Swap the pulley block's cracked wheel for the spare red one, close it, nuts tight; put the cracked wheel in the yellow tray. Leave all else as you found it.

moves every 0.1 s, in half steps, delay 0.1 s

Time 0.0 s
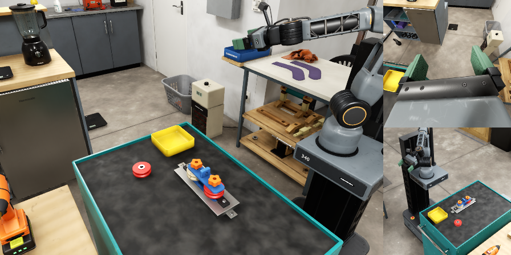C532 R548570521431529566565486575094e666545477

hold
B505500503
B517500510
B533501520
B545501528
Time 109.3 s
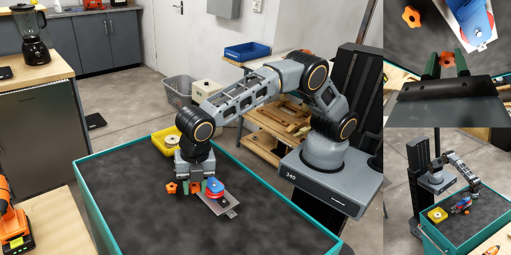C532 R504630385500600500598500522032e575566428

R527480518500390500500
R529486520502392500500
R531490520502392500500
R531494520500392500500
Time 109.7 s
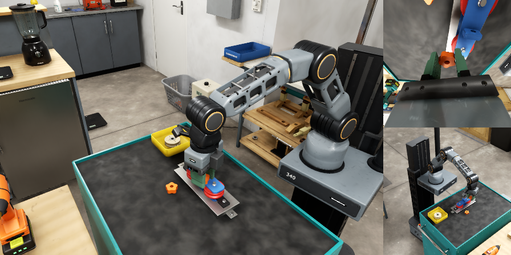C532 R510627389500600500552500586032e580560431

R528500522500396500500
R527508520500406500500
R523518516502432500500
R515524511500460500500
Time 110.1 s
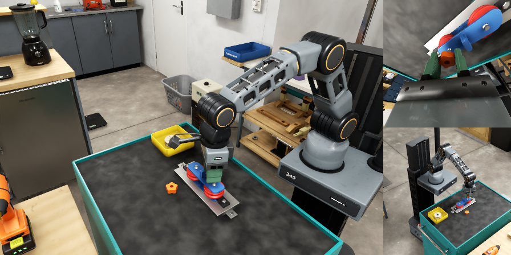C532 R516627393500600500482500598032e586555435

R508518505500482500500
hold
hold
hold
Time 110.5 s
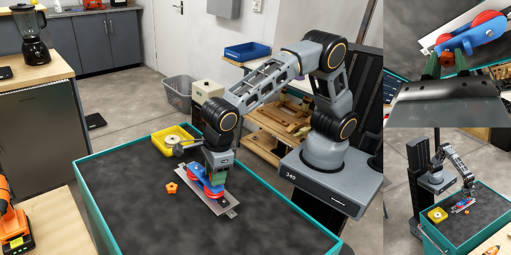C532 R517630394500600500470500595032e587554435

hold
R500506500
R500510500
R498512500
R498510500
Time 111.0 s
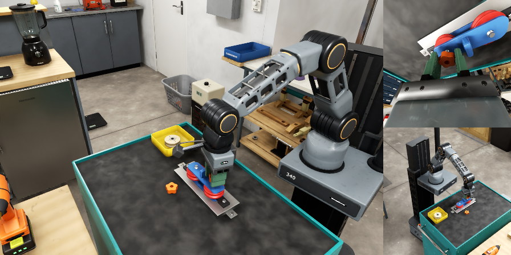C532 R517632394500600500470500595032e587554435

R500508500
hold
hold
R500504500500522500500
R500504500500550500500
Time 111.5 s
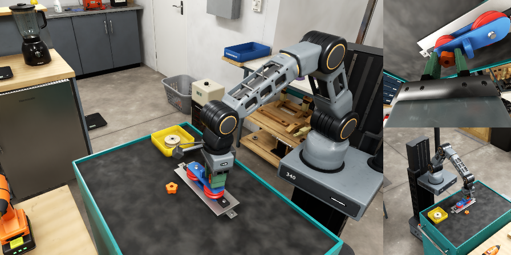C532 R517633394500600500470500595032e586555435

R500504500500578500500
R500504500498600500500
R500504500498612500500
R500504500498614500500
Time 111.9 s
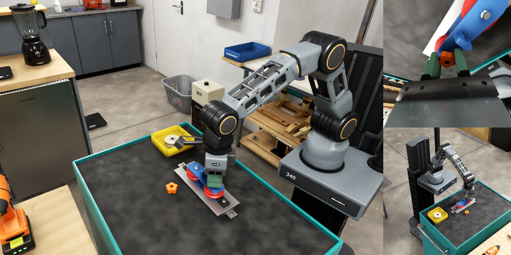C532 R517633394500600500522500597032e586555435

R500504500498614500500
R500504500498614500500
R500504500498614500500
R500504500498614500500
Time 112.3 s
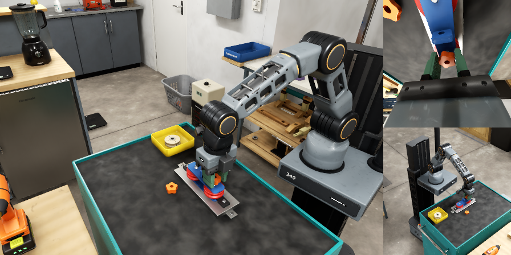C532 R517633394500600501587500549032e586555435

R500504500498614500500
R500504500498614500500
R500504500498614500500
R500504500498614500500
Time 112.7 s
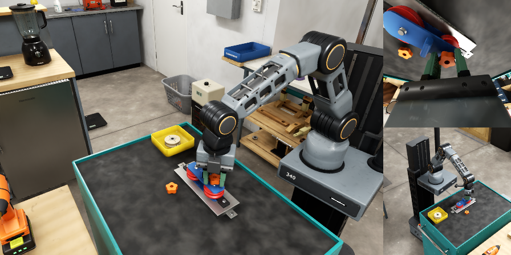C532 R517633394500600500595500468032e586555435

R500504500500614500500
R500504500500614500500
R500504500498614500500
R500504500498614500500
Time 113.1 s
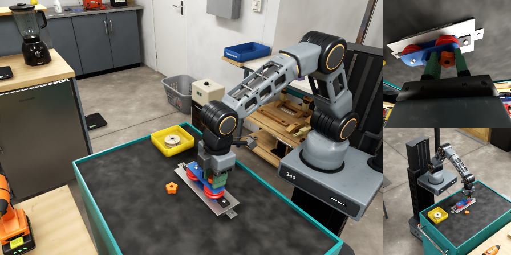C532 R517633394500600500540500409032e586555435

R500504500498614500500
R500504500498614500500
R500504500498614500500
R500504500498614500500
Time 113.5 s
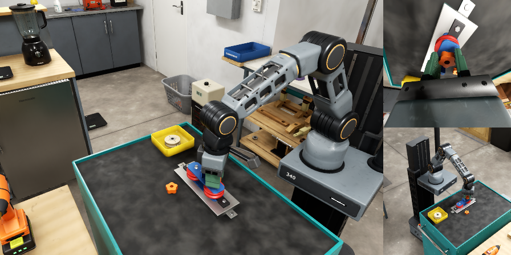C532 R517633394500600500459500409032e586555435

R500504500498614500500
R500504500498614500500
R500504500498614502500
R500504500498614502500
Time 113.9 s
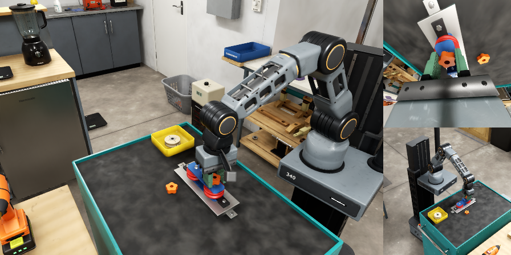C532 R517633394500600500405501469032e586555435

R500504500498612500500
R500504500500610500500
R500504500500592500500
R500504500500566500500
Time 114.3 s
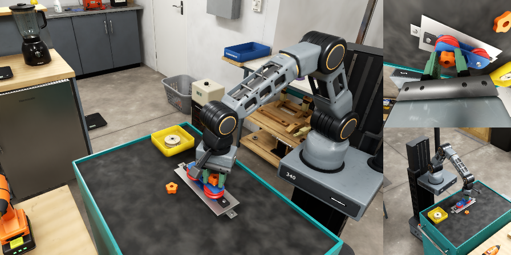C532 R517633394500600500412500548032e586555435

R500504500500536500500
hold
hold
R500502500500502500510
